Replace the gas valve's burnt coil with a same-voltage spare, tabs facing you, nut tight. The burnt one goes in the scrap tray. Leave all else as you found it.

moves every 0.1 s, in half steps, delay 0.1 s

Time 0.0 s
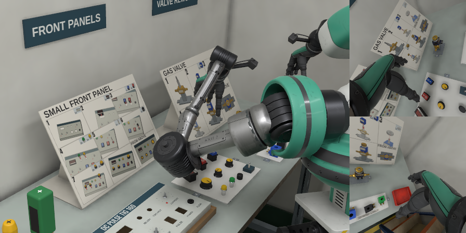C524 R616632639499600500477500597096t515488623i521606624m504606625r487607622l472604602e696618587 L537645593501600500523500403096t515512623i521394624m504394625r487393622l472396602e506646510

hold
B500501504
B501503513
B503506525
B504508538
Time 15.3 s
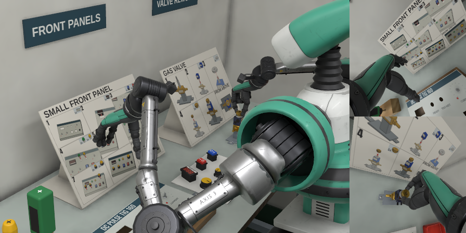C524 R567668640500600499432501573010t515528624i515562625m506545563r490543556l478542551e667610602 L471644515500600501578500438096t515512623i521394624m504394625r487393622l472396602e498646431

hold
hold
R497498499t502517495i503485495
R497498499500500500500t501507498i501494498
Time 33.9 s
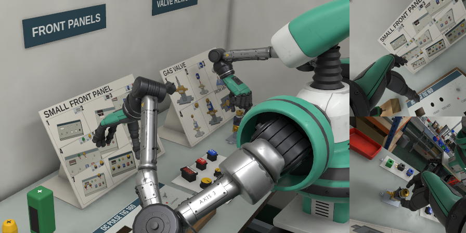C524 R567667639500600500571499430022t515521624i515572625m506544574r490540566l479539560e615604613 L471645515500600501578500438096t515512623i521394624m504394625r487393622l472396602e498646431

R501500502503612501500
R500500500503614501500
R502500499501614502500
R503500501501614502500
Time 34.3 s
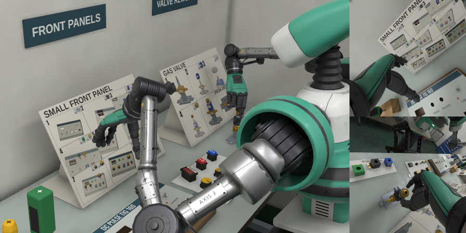C524 R567667639501600500498500400022t515521624i515572625m506544574r490540566l479539560e624606614 L471645515500600501578500438096t515512623i521394624m504394625r487393622l472396602e498646431

R503500501501612502500
R500498500501612502500
R500498500502614503500
R502498499504614502500
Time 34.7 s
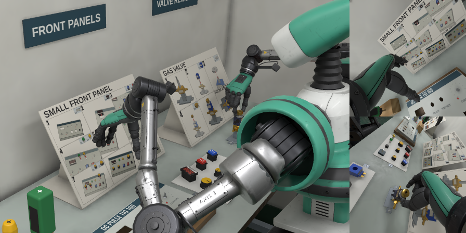C524 R567667639502600499426500433022t515521624i515572625m506544574r490540566l479539560e645607612 L471645515500600501578500438096t515512623i521394624m504394625r487393622l472396602e498646431

R502498499502588503500
R499496498502544503500
hold
R499500498501502502500
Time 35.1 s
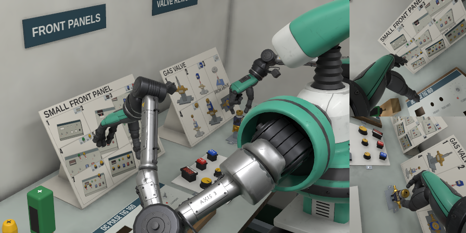C524 R567667639500600499403500477022t515521624i515572625m506544574r490540566l479539560e660609606 L471645515500600501578500438096t515512623i521394624m504394625r487393622l472396602e498646431

hold
hold
R500500500500498500500t500505500i500495500
R500500500i500490500
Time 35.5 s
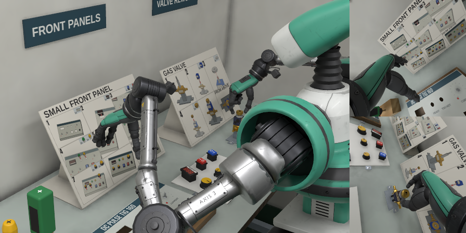C524 R567667639500600499403499477022t515521624i515572625m506544574r490540566l479539560e661609606 L471645515500600501578500438096t515512623i521394624m504394625r487393622l472396602e498646431

Rt500505500
Rt500504500i500496500
Rt500504500i500498500
Rt500503499i500496499
Rt501510497i502488497m500500498r500501498l500501498
Rt502517495i503482494m500500497r500500497l501500497
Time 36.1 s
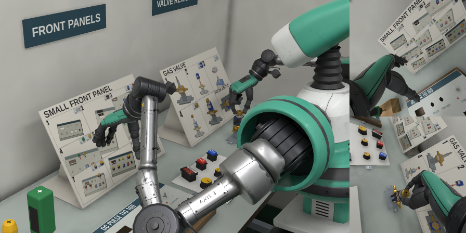C524 R567667639500600499403499477010t515528624i516562625m507544572r490541564l479539558e660609606 L471645515500600501578500438096t515512623i521394624m504394625r487393622l472396602e498646431

Rt502519494i503481493m500500497l501501497
R500500500500492500500t502520494i503481493m500500497r500500497l501501497
R502500499500456500500m500500497r500500497
R502500499500414500500i503481493m500500497r500500497l500500498e431484531
R502500499499392498500t502519494m500500497r500500497l500500498
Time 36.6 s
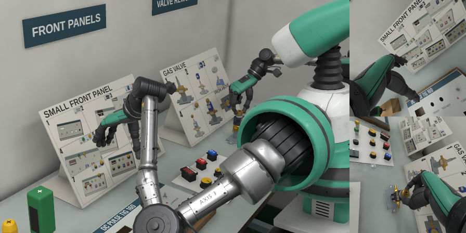C524 R567667639500600499410499457010t515529624i516562625m507544569r490540561l479540555e658608607 L471645515500600501578500438096t515512623i521394624m504394625r487393622l472396602e498646431

R500498500499388498500
R502500499499386498500m500500497r500501497l500501498
R502498499498386501500
R503498501500386500500m500500497l500501498
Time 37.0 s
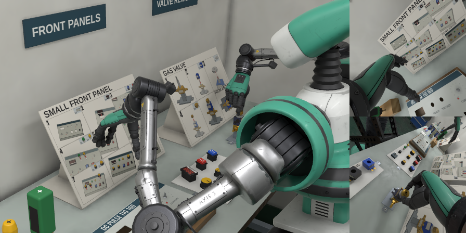C524 R567667639500600499468499405010t516529624i516562625m507544566r491541558l479541553e637606613 L471645515500600501578500438096t515512623i521394624m504394625r487393622l472396602e498646431

R501498502499386498500m500501498r499501499
R501500502499386498500
R501498502500388500500e447486493
R501498502502388499500r500501499
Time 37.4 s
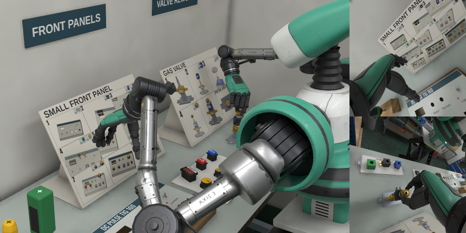C524 R567667639499600499556499417010t516529624i515563625m507545563r490542557l478541551e617605614 L471645515500600501578500438096t515512623i521394624m504394625r487393622l472396602e498646431

R501498502502386499500e481466494
R501498502502386499500
R501498502500386500500
R501498502500386500500e532470500
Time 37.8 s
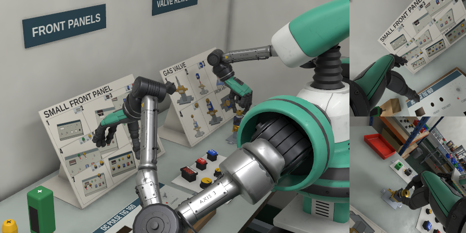C524 R568667639500600499599500483010t516529624i515563625m507545563r490542556l478541551e616600613 L471645515500600501578500438096t515512623i521394624m504394625r487393622l472396602e499646431

R499498503500386500500
R498498501500388500500
R500498500498388501500
R500498500498388501500
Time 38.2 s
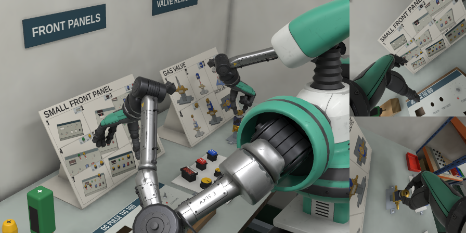C524 R568667639500600499580501560010t515529624i515563625m507545563r490542556l478541551e628596613 L471645515500600501578500438096t515512623i521394624m504394625r487393622l472396602e498646431

R500500500500388500500
R497500499500386500500t500518495i503480493r500501500e606538487 Le502500499
R500500500498386501500
R500500500498388501500
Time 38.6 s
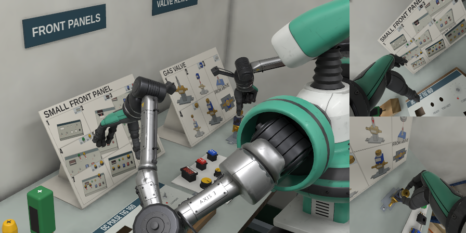C524 R567667639500600499521501598010t515529624i515563625m507545563r490543556l478541551e643599612 L471645515500600501578500438096t515512623i521394624m504394625r487393622l472396602e499646431

R500500500498388501500
R499500498498390501500t501517495i503482493
R502500499499398503500t501515495i503483494
R500498500499430503500t502515496
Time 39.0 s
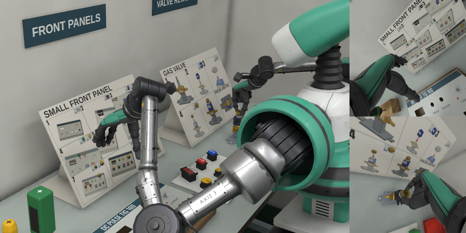C524 R567667639501600500438501578010t514529624i515563625m507545563r490543556l478541551e665609603 L471645515500600501578500438096t515512623i521394624m504394625r487393622l472396602e499646431

Ri503482494
Rt501518495i503481493
R500500500498500501500
hold
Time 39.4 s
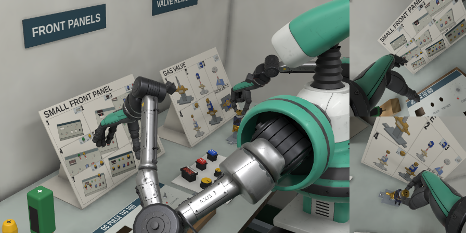C524 R567667640500600500428500569010t515528624i515562625m507545563r490543556l478541551e667610602 L471645515500600501578500438096t515512623i521394624m504394625r487393622l472396602e499646431

hold
Rt501515496i503485495
Rt500506498i501493498
R502500499t500499500i500501500
R502500499500506500500t500499500
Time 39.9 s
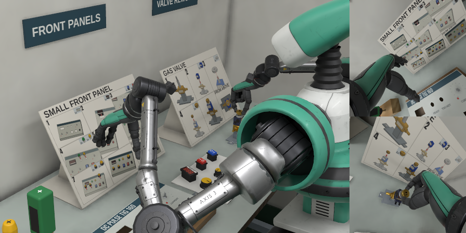C524 R567667640500600499428500569011t515527624i515563625m507545563r490543556l478541551e667610602 L471645515500600501578500438096t515512623i521394624m504394625r487393622l472396602e499646431

R502500499500542500500t500498500i500501500
R502500499500580500500t500498500i500501500
R500498500502602499500t500496500i500504500m500500501
R500498500502610499500t500495500i500507499m500501503r500500503l500499504e413460543
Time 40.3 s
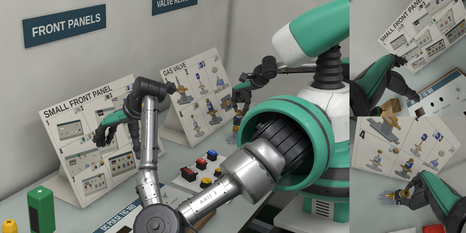C524 R567667639499600499450501586015t515526624i515566626m507545563r490543556l478541551e664609604 L471645515500600501578500438096t515512623i521394624m504394625r487393622l472396602e499646431

R500498500502614499500i500507500m500498507r500497506l500499503
R501496502503614498500t500498500i500504500m500498508r500499504l500498506
R499500498501614497500m499499507r500497504
R499500498501614497500r500498503l501499504e392480516
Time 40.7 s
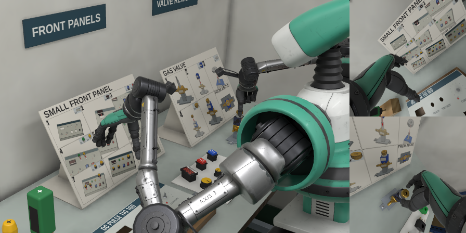C524 R568667640499600500536501593022t515521624i515573625m507543571r490541561l478539556e640601613 L471645515500600501578500438096t515512623i521394624m504394625r487393622l472396602e499646431

R499500498501614497500m500500502r500498503
R499496498501614497500r500500502l501500502
R501498497499614498500m500500501l500500501e424500499
R500500500499614498500r500501501
